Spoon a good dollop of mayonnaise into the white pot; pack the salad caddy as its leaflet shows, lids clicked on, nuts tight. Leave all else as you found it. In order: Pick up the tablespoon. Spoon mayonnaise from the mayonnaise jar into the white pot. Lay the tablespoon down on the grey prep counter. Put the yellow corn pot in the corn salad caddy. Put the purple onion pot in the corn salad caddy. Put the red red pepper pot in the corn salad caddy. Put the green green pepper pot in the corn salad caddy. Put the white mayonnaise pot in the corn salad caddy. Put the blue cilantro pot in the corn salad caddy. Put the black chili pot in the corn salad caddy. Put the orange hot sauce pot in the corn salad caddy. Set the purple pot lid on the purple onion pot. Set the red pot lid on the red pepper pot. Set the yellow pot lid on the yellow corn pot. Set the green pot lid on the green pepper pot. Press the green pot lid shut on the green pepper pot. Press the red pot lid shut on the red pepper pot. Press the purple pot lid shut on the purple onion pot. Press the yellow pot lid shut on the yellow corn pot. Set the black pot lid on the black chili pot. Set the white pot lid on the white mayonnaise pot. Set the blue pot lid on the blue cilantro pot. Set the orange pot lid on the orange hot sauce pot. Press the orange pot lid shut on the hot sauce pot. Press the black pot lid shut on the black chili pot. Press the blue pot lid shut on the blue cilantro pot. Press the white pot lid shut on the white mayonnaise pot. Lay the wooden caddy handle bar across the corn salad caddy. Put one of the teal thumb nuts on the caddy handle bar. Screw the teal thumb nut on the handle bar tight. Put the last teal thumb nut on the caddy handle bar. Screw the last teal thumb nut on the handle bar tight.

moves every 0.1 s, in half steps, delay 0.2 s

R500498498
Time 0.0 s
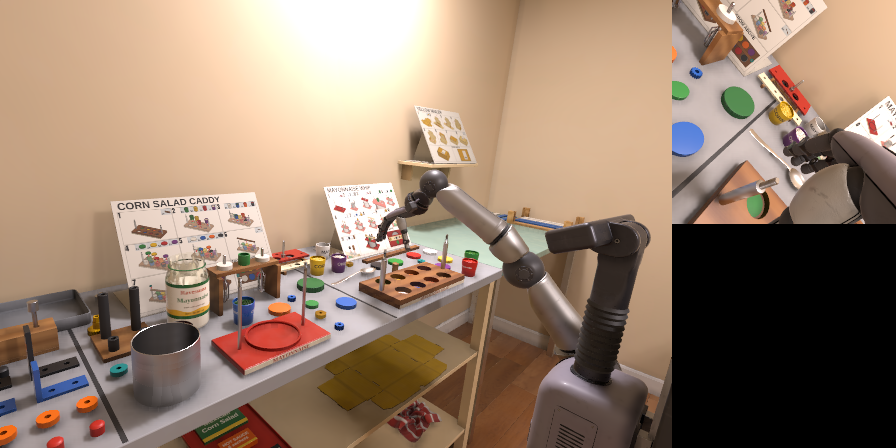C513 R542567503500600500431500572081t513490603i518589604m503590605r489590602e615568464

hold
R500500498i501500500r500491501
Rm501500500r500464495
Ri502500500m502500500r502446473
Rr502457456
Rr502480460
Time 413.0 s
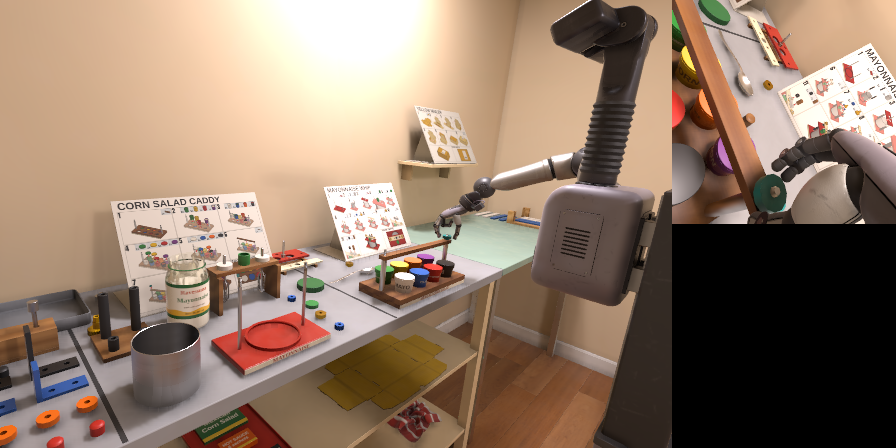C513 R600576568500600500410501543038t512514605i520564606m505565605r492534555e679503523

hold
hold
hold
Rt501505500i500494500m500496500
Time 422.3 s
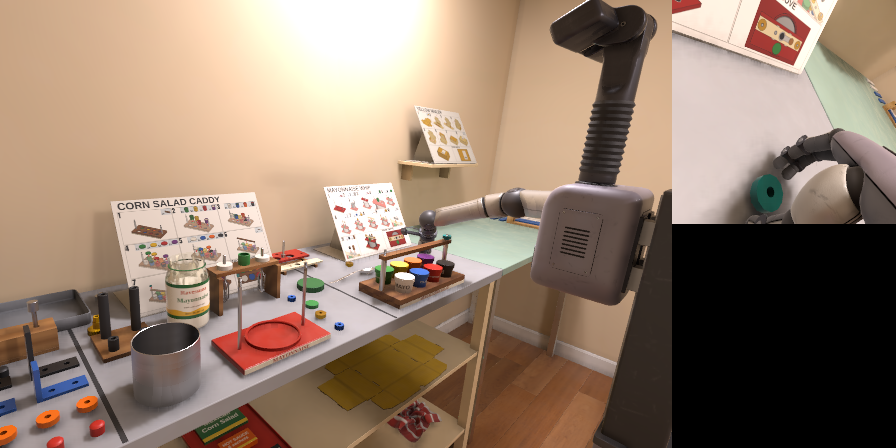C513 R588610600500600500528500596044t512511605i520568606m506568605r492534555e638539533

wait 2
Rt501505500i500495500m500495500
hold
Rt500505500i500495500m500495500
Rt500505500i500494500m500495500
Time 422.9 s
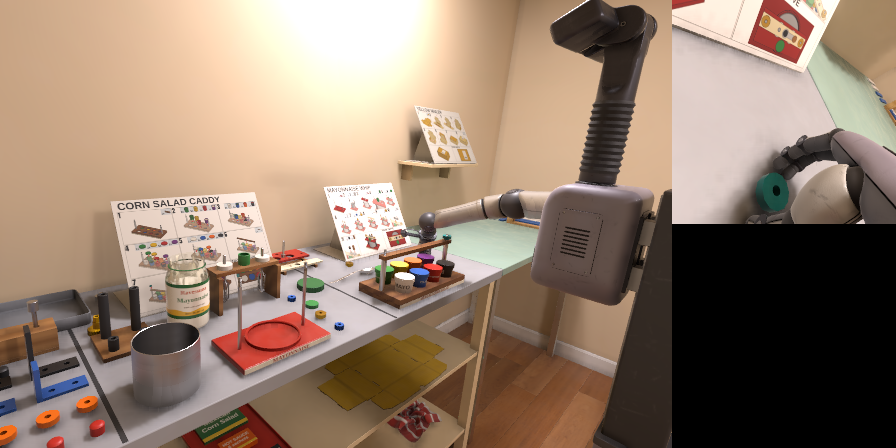C513 R588611600500600500528500596040t512513605i520566606m506566605r492534555e638539533

Rt500505500i500494500m500495500
Rt500505500i500494500m500495500
Rt500505500i500494500m500495500
Rt500503500i500494500m500495500
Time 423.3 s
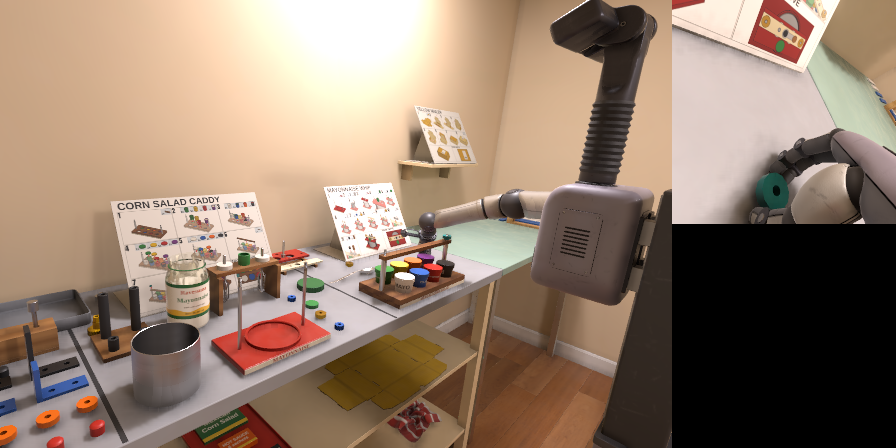C513 R588611600500600500528500596028t513519605i520559606m506559605r492534555e638539533

Rt500504499i499498499m500499499
Rt501513497i499495498m499496498r500500499
Rt502521494i498492497m499493497r500500497
Rt502523492i499489496m499490496
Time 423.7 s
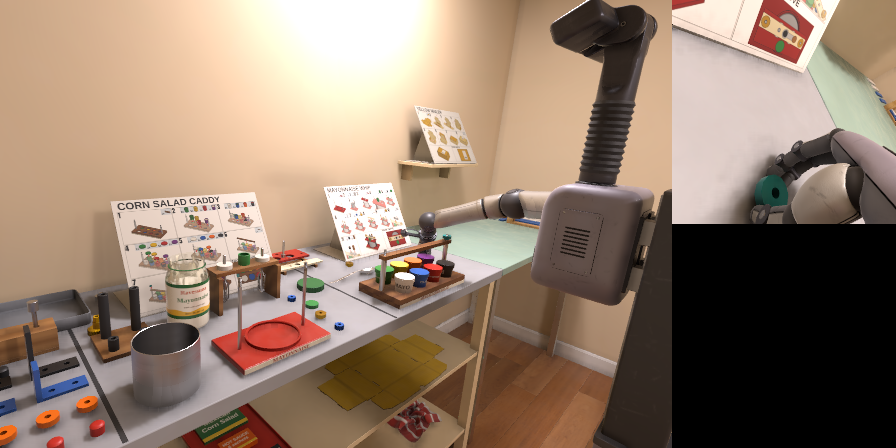C513 R588610600500600500528500596024t513520605i520556605m505557605r492534555e638539533

R500488496500498500500i498488497m500489496
R500468496500494500500r500500498
R498452496500486500500t501521493r500500498e532480506
R496452494500474500500r500500498
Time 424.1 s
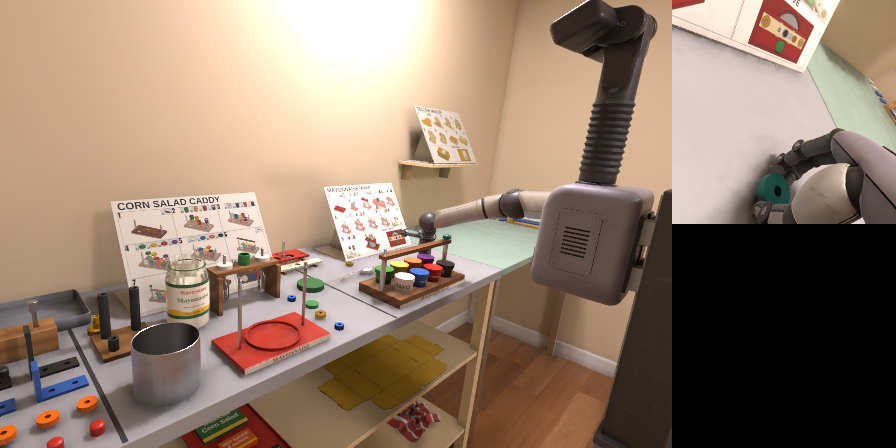C513 R588610600500600500527500596021t513522604i520555605m505557605r492534553e639538533

R494460494500462502500
R492468494500454502500r500500498
R492470492500450500500
R492470492500448500500
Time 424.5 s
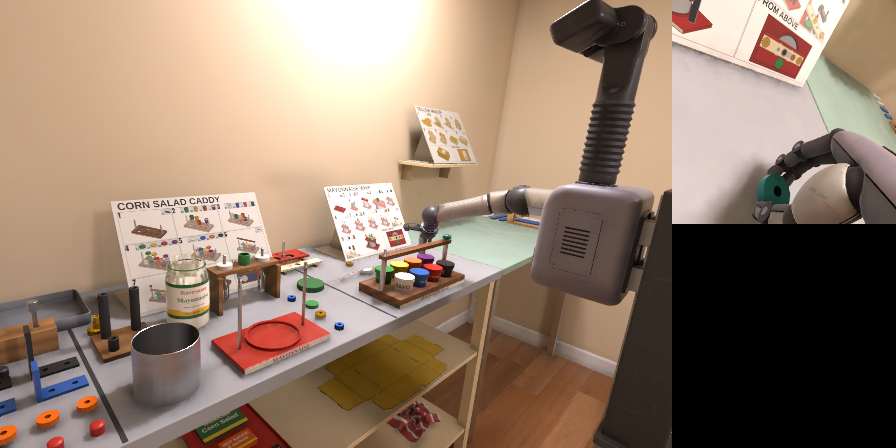C513 R588603599500600500513500599021t513522604i520555606m505557605r492534550e645535535

R492470490500448500500r500501498
R494472492500450500500
R492472492500450500500
R492472492500450500500
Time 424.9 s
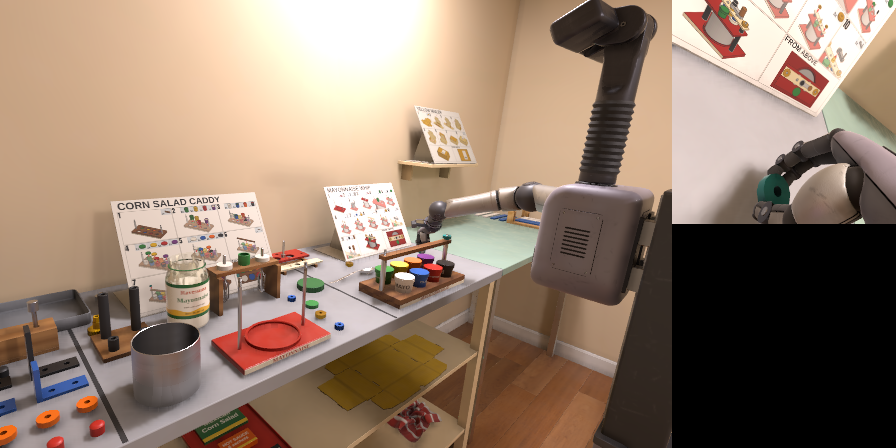C513 R586598598500600500481500598021t513522604i520555606m505557605r492534548e651532535

R492470492502450502500r500501499
R492470492502448502500
R492470492502448500500e522500496
R492470492500448500500e514504500
